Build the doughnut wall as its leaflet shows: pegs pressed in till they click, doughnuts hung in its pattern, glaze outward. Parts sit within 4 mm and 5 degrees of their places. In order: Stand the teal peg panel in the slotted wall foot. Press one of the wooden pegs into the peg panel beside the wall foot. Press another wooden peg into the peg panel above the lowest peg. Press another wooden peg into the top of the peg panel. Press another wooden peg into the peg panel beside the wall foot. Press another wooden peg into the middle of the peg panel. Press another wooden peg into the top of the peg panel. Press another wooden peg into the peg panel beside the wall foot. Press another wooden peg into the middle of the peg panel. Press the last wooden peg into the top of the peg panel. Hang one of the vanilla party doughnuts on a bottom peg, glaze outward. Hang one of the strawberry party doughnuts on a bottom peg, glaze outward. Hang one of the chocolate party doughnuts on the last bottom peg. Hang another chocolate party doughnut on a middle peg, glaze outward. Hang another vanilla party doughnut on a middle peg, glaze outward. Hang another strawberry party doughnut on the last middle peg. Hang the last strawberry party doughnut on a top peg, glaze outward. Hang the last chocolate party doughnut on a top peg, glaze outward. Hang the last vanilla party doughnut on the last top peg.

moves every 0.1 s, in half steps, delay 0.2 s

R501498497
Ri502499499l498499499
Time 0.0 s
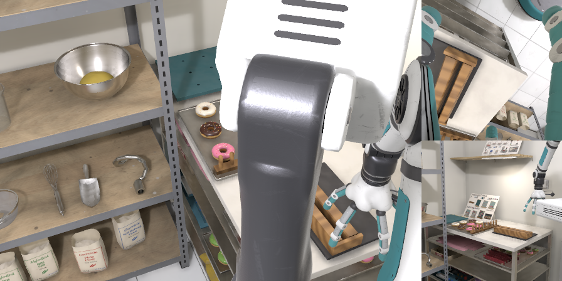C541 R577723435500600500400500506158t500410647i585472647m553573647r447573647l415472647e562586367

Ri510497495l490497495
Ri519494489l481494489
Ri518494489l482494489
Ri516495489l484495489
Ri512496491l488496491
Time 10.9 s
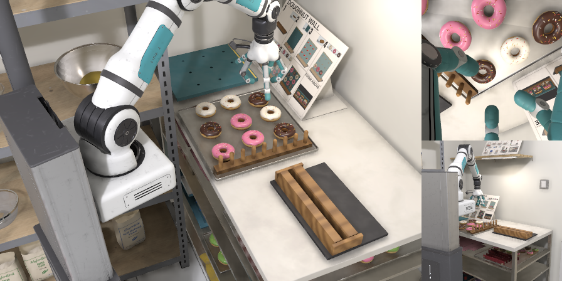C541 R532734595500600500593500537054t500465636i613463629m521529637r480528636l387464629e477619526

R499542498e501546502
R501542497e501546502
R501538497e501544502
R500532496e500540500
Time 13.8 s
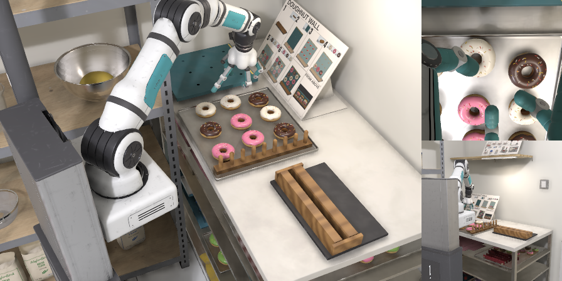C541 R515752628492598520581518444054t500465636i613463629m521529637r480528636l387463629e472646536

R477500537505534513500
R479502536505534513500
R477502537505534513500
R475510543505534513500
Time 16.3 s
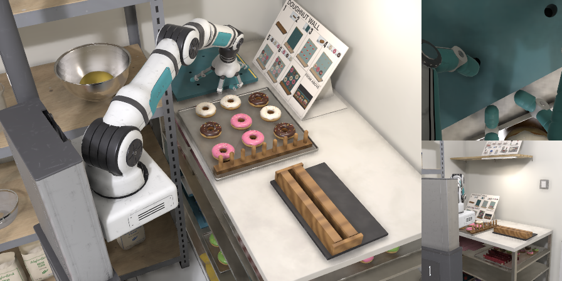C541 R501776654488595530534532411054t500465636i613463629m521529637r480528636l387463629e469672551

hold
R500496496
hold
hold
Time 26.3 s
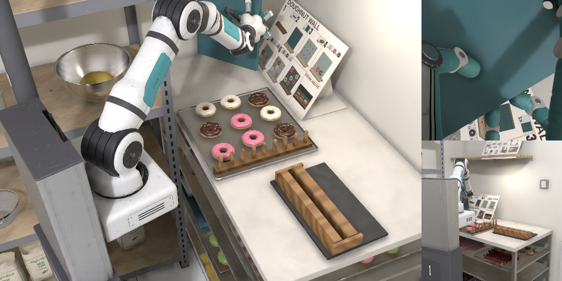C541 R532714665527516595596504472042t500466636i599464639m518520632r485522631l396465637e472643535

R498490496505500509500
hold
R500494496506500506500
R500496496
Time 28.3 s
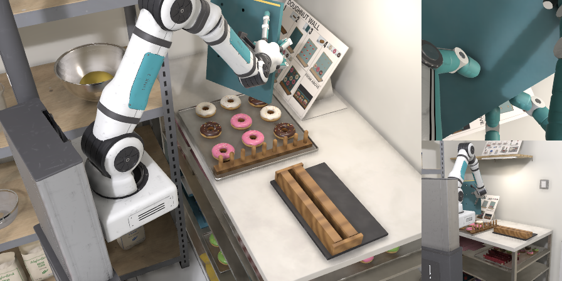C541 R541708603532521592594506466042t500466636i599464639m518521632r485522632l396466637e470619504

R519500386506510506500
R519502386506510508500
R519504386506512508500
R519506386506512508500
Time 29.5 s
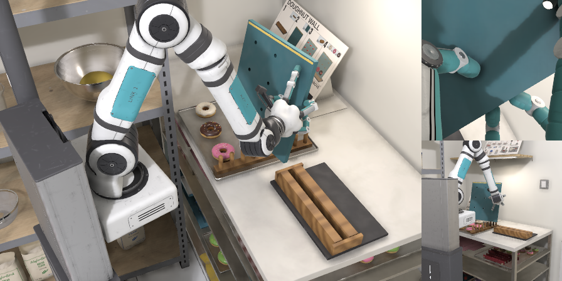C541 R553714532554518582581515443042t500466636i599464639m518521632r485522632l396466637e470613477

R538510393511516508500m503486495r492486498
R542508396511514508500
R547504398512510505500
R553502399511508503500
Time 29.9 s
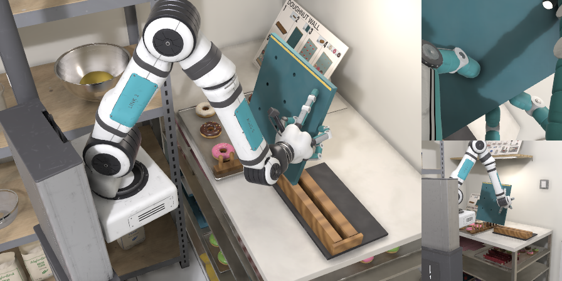C541 R561716509562516576574520436042t500466636i599464639m518521632r485522632l396466637e475615468

R557502404508508502500
R559502412
R559500419505502502500
R555498430
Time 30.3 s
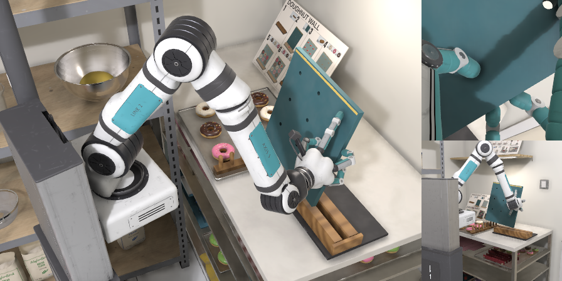C541 R573718488566514573570522432042t500467636i599464639m518521633r485523632l396466637e481620458

R549498440
R541496453503500501500
R532496462
R521496475
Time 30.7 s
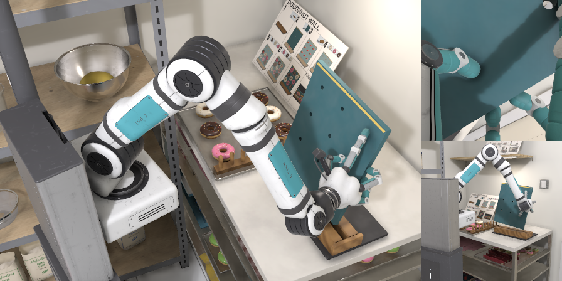C541 R585719473566514574570522432042t500467636i599464639m518521633r485523632l396466637e487626450

hold
R497494499
hold
R496494502507500501500
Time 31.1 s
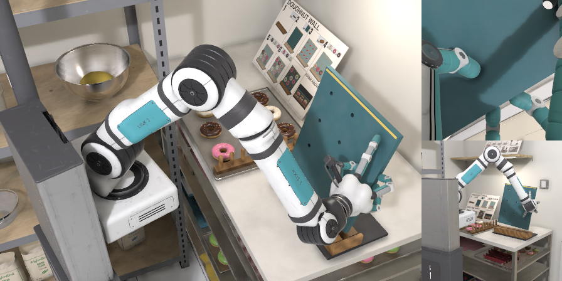C541 R589719469566514574571521432043t500467636i599464639m518521633r485523632l396466637e490629448

hold
hold
R496498500
R496502500
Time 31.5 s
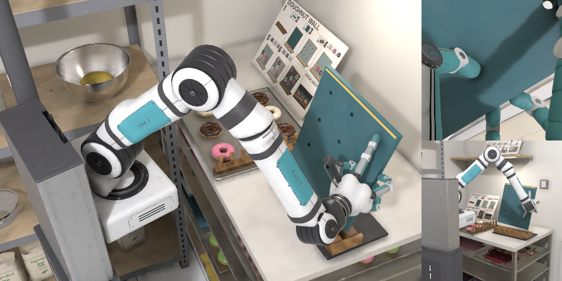C541 R589719469566513574571521432043t500467636i599464639m518521633r485523632l396466637e490629448

R496504500
R496504502
R496506502m502486495
R496506502
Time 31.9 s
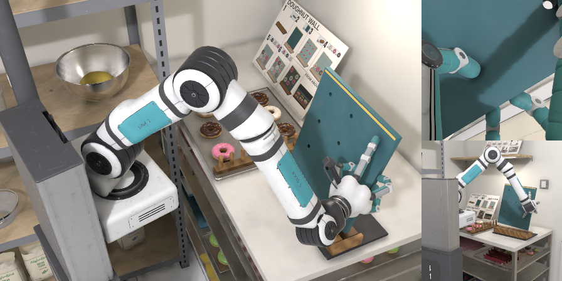C541 R589720469566513574571520432043t500467636i599464639m518521633r485523632l396466637e490630447

R496506500
R494504501
R494504501
R496504500
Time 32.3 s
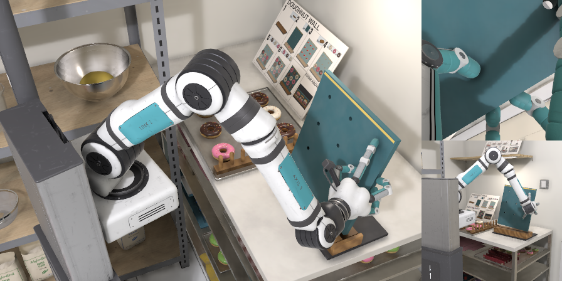C541 R589722469566513574571521432043t500467636i599464639m518521633r485523632l396466637e491631447

R496504500
R495504498
R496506500
R496504500
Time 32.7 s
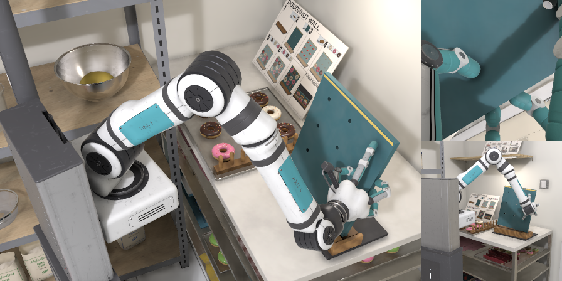C541 R588724469566514574571521432043t500467636i599464639m518521633r485523632l396465637e492632447

R496502500
R496500497507500501500
R497500495
R499498494
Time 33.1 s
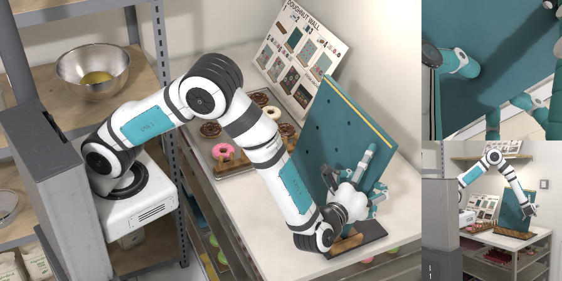C541 R588726469567513573571521432042t500467636i599464639m518521633r485523632l396465637e493633446

R499496494
R499494494
R499494494
R499494494
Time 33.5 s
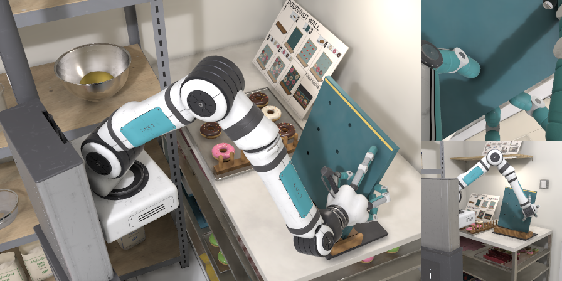C541 R588726468567513573570521432042t500466636i599464639m518521633r485522632l396465637e493634445

R498496496504500500500
R496496500502500499500
R493496504500498500500
R494496506499498498500
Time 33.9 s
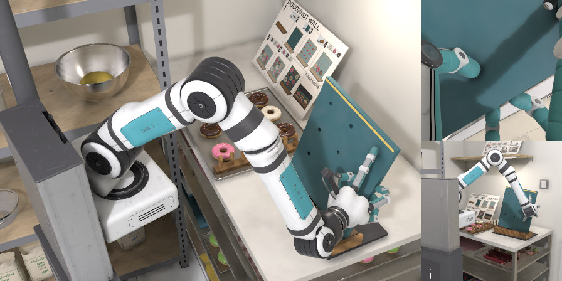C541 R588726467567512573570520432042t500467636i599465639m517521633r485522632l396465637e494634445

R494498506499498498500
R492498506500498500500
R493498508500498500500
R493498508499498498500
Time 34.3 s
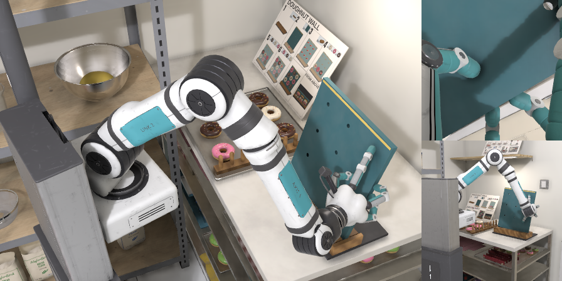C541 R588727468567514573571517432042t500466636i599465639m517521633r485522632l396464637e493634445

R492500506
R493502504
R496506500503498501500
R495508498m502487496
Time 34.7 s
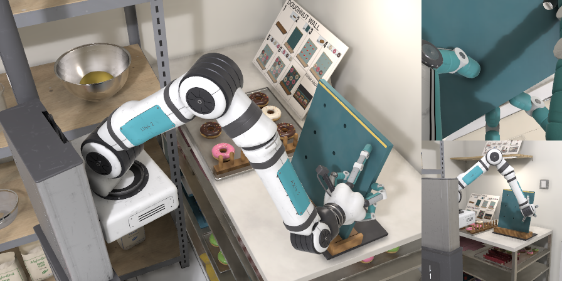C541 R587727470567515573571514431042t500467636i599465639m517521633r485522632l396465637e493633446

R495508498
R495508498
R495506498
R495506498
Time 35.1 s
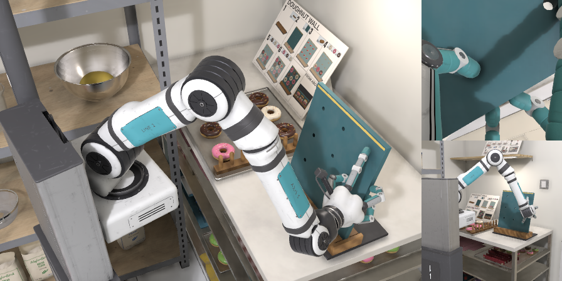C541 R586730470567515573572514432042t500466636i599465639m517521633r485522632l396465637e494634446

R496504497
hold
R497496499
hold
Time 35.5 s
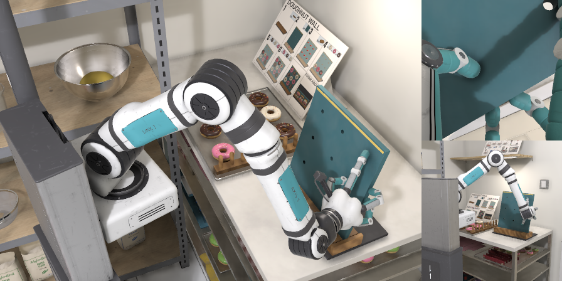C541 R586732469567515573572514432042t500466636i599465639m517521633r485522632l396464637e495636445

hold
R495496503
R492498506
R494500506
R495502503
hold
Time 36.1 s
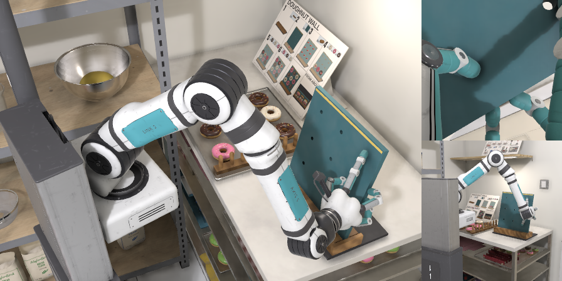C541 R585732470567515573572514431042t500467636i599465639m517521633r485523632l396465637e495636445

hold
R496500502500500500500t500524478i496503503m498492497r497491499l502501501
Rt500509494i499501501m500496499r499497500l501501501
R497500499t500500501i500499500m501500500r501500500l500501500
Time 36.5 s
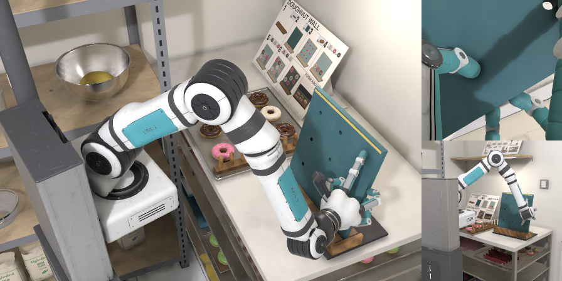C541 R585733470567515573572513431042t500467636i599465640m517521633r485523632l396465637e495636445

Rt500499501i500499500r499500500
Rm501500500r499500500
Rt500499501m501501500r498501500
Rt500496504m502502499r497502499
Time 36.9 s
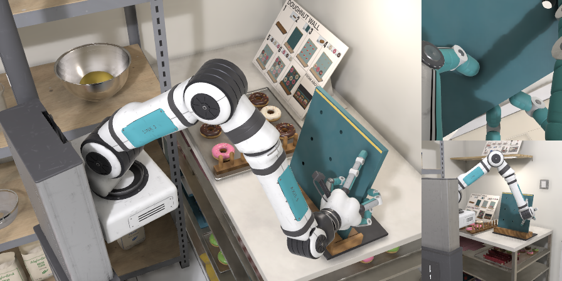C541 R585733470567516573572513431045t500465638i600464639m518522633r485524632l397465637e495636445

Rt500493507i504500497m506508505r493508507l495500497
Rt500495505i508500494m507511508r492508509
Rt500499501i509499493m505508507l490499492
Ri509499493m501503503r498502503
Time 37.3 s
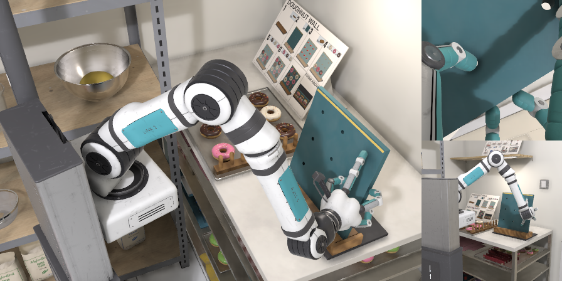C541 R585733470567516573572514432057t500459643i601465638m521527636r481528636l397465637e495636445

R496498502t500500499i506499495l493498494
Rt500502498i504499497m498499500
Rt500502497r500499500
Rt500501498i501500499
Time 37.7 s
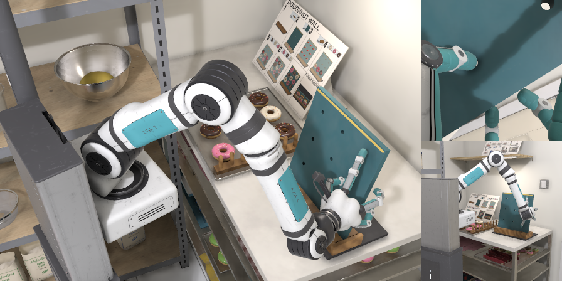C541 R585733470567515573572514432064t500460643i611464631m524532641r477532641l388464630e495636445

hold
R497498499
R496498497i501500499
R493496495
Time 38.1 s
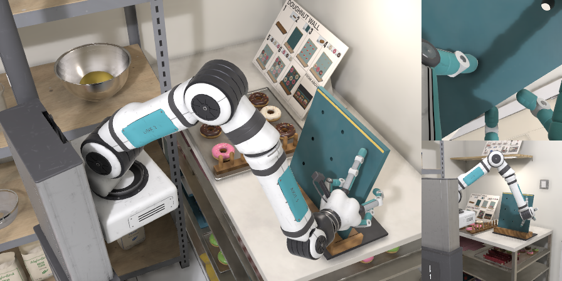C541 R585733470567515573572513432062t500462640i612463630m523532641r477532641l388464630e495636445

R492496493
R489494492
R485494490
R481492485
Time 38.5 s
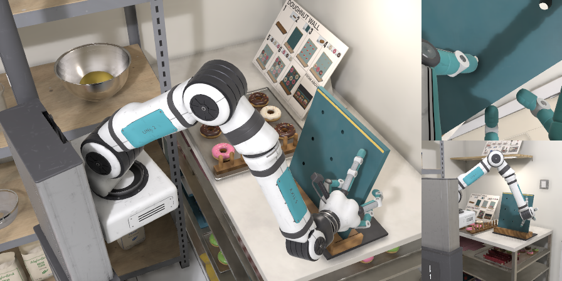C541 R584733469567515573572513432062t500462640i613463629m523532641r477531641l388464630e495636445

R471492479
R460490476
R452488473
R446484472
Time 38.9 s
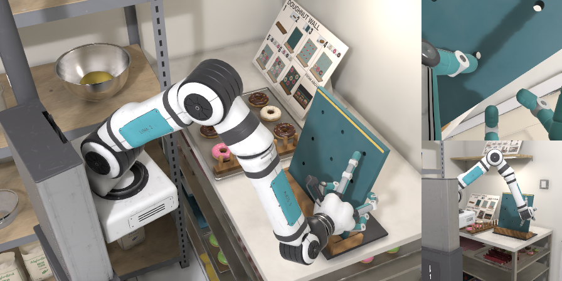C541 R579732465567515573572513431062t500462640i613463629m523532641r477531641l388464630e493634443

R440484473
R441484475
R450488479
R463490486
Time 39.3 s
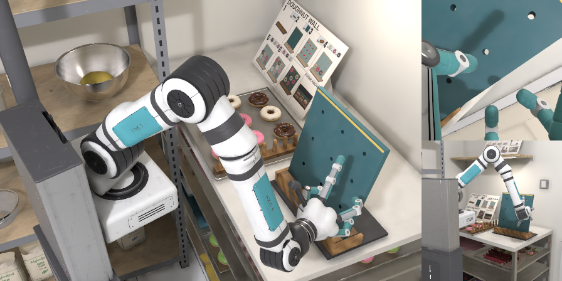C541 R568729459567515573571513431062t500462640i613463629m523532641r477531641l388464630e486630440

R478494493
hold
hold
hold
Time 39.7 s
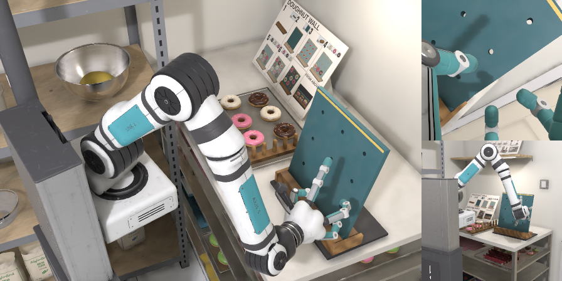C541 R561727457567515573572513431062t500462640i613463629m523532641r477531641l388464630e482627438

hold
hold
R497500504
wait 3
Rt500498502m501501501r499501501
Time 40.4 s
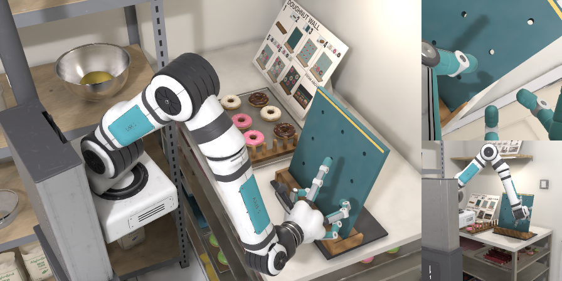C541 R561728457567515573572513432062t500462640i613463629m523532641r477531641l388464630e482627438

Rt500487506m507510505r493510505
Rt500469509m518524508r484522508
Rt500460506m525535505r478531506
Rt500466500m523531500r479529501
Rr485521497
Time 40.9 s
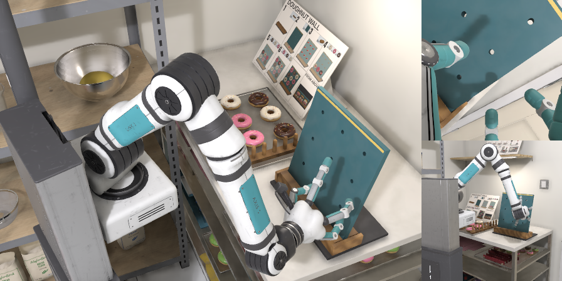C541 R561728457567515573572513432101t500440649i613463629m534548648r466546648l388464630e482627438

Rt500489497
hold
hold
Rt500499500 B500500501
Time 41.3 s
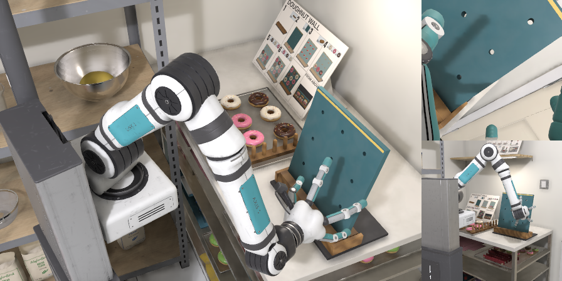C541 R561728457567515573572513432158t500412647i613463629m553572647r448571647l388464630e482627438

B500504509
B499512523
B499521540
B498529553
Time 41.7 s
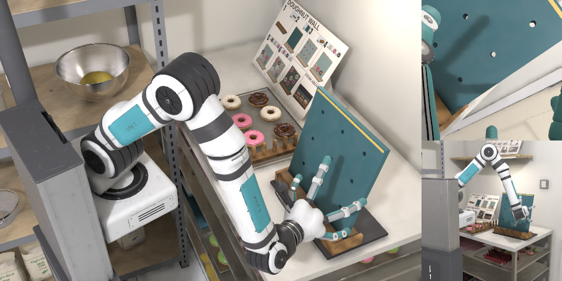C541 R561728460565515574573514433158t500410646i613463629m553573647r447572646l388464630e482627439

B497534563
B497536568
B497535569
B497533565
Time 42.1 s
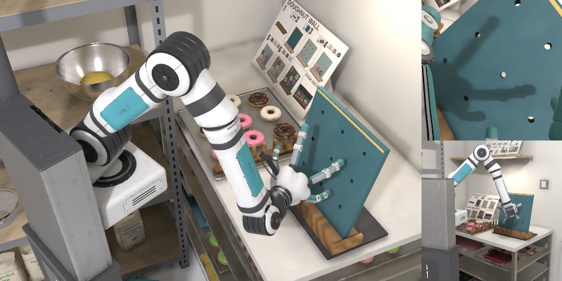C541 R551728493552515584583513446158t500410646i613463629m553573647r447572646l388464630e477627457

B497529556
B498523544
B499514529
B500506513
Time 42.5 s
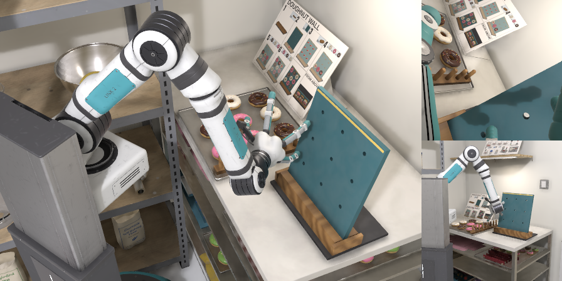C541 R535728527537515592591513461158t500410646i613463629m553573647r447572646l388464630e468627478

hold
hold
hold
hold
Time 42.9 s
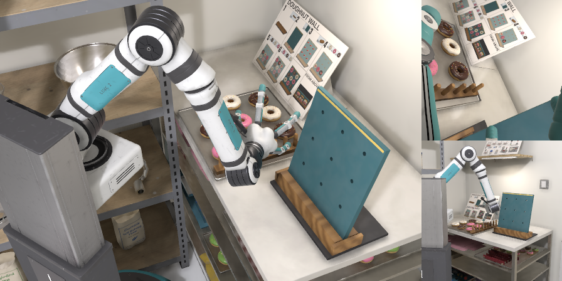C541 R531728532533515593593513465158t500410646i613463629m553573647r447572646l388464630e465627484

hold
R494500501494504497500t500504500m498497500r503497500
R490504503487510493500t500508500m496494500r505494500
R488504507480514488500t500510500m494492500r506492500
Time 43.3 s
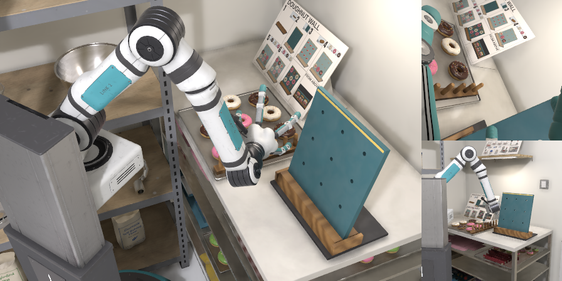C541 R531728532533516593593513464158t500410646i613463629m553573647r447572646l388464630e465627484

R487506509475514486500t500510500m494492500r506491500
R487508509472512486500t500508500m494492500r506491500
R487508509469512485500t500507500m494492500r506491500
R490508510467510486500t500506500m493491500r506491500
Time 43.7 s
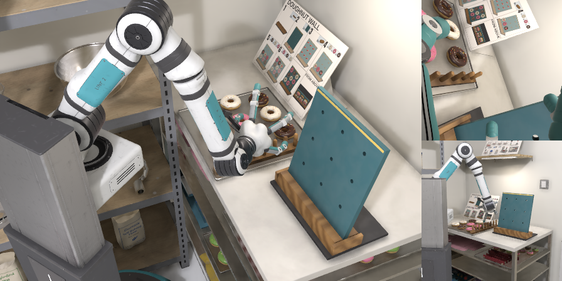C541 R530730534544526586589499455139t500422647i613463629m546563647r455562647l388464630e459622487

R490508510466508487500t500506500m493491500r507491500
R490510510466506487500t500506500m494491500r507491500
R490510510466504487500t500507500m494491500r507491500
R490510510464502488500t500508500m493491500r507491500
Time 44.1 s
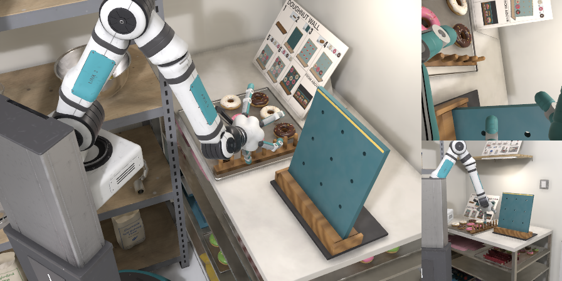C541 R528732535553541574585478452116t500430647i613463629m538552647r463551647l388464630e451616492

R490510510465502489500t500509500m493491500r507490500
R488510511464500492500t500509500m493491500r507490500
R487510509464498492500t500508500m493490500r507490500
R485510510462496493500t500508500m493490500r507490500
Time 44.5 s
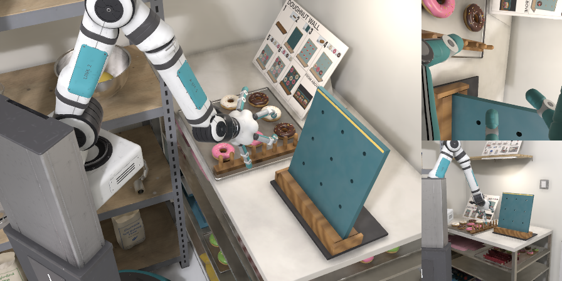C541 R526735537558554561581459459091t500441647i613463629m530542647r471540647l388464630e443612497

R484512508463496495500t500509500m493490500r507490500
R481512508462494497500t500511500m493490500r507491500
R480512509463492499500t500511500m493490500r504494500
R477512508465492503500t500511500m496495500r503496500
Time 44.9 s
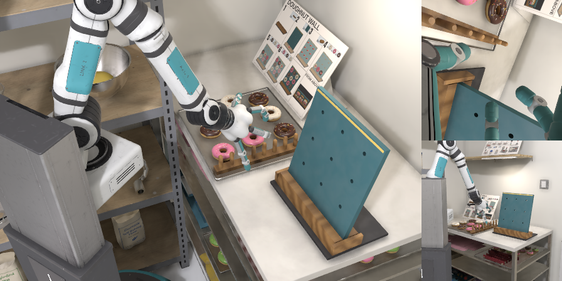C541 R523738539559566546580446474065t500451647i613463629m522530647r479529647l388464630e436609501

R474512507464492505500t500511500m497496500r503496500
R473512505465490507500t500511500r502497500
R471512504467488511500t500504499m497496499r502497499
R467514502467488515500t500513494i496501503m492489494r508489494l502500501
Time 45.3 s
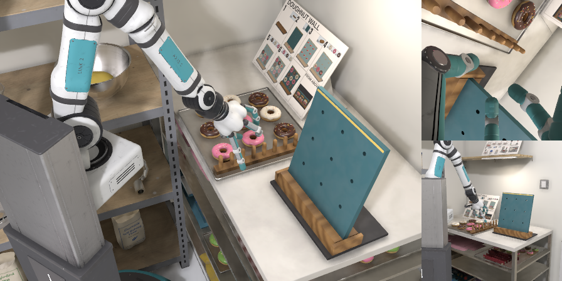C541 R518741540555578530582444495045t500465647i613463629m517523647r483523647l388464630e430608504

R465514503469488519500t500503500i501500500m500500499r501500500l499500499
R465514503472488520500t500504499i500500501m499498499r502498499l499500499
R462516502475486525500t500510496i497501503m496494497r504494497l500500499
R462516502478486527500t500499502i500500499m503503502r497503502l497499497
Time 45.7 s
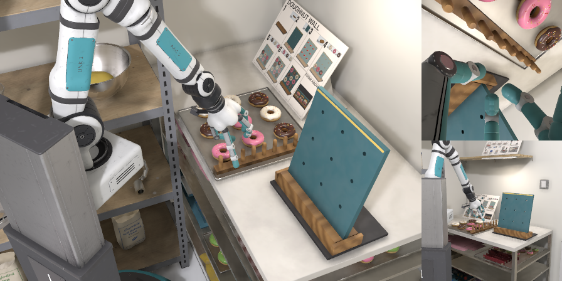C541 R511744541543589515588454515030t500474645i612464630m513518644r487518645l390464632e428607505

R464516501482488530500t500496503
R469514501485488531500i503499498m505507503l498499498
R470516500488488533500i502499498r498503501l496499496
R476526502492490532500i504499496
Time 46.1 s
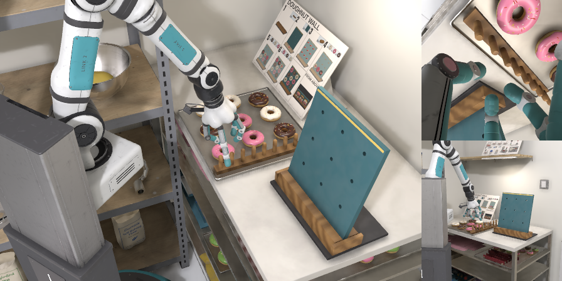C541 R502748541523597504593477529034t500474646i609465633m515520646r485520646l390465632e430608508

R480536501496494527500l496499496
R488540499498496517500l498499498
R495538498499498507500
R496524497499500503500
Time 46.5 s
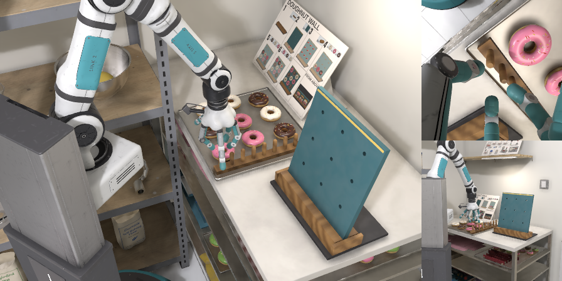C541 R497755541502600500593498536038t500473647i612464630m516522647r484521647l391465633e438611512

Rl496499496
R499498498
hold
hold
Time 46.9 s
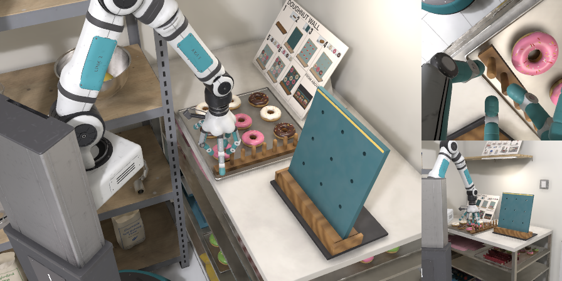C541 R496759541500600500593500536038t500473647i613464629m516522647r484522647l391465633e443614514

hold
hold
R501498497
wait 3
R501514497t500504500m498497500r502497500
R501528497502498499500t500505500m497496500r503496500
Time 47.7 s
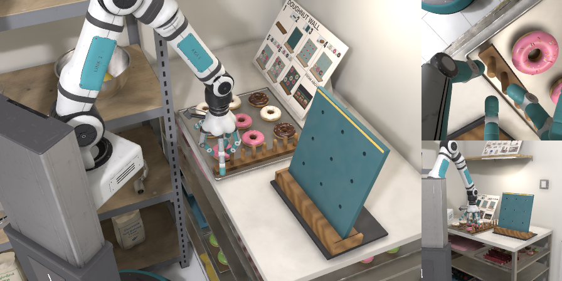C541 R496759541500600500593500536038t500473647i613464629m516522647r484522647l391465633e443614514

R501536497t500505500m497496500r503496500
R499532498t500505500m497496500r503495500
R499526498500500500500t500505500m497496500r503496500
R499516498t500505500m497496500r503495500
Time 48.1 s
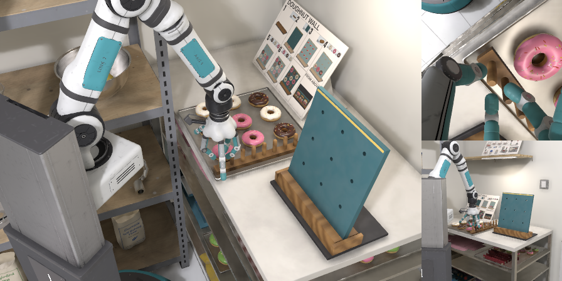C541 R497765541500600500593500537029t500478647i613464629m514518647r487518647l391465633e447616516

R500508500t500506500m496496500r504495500
Rt500505500m496496500r504495500
Rt500506500m496495500r504495500
Rt500506499m497495499r504495499
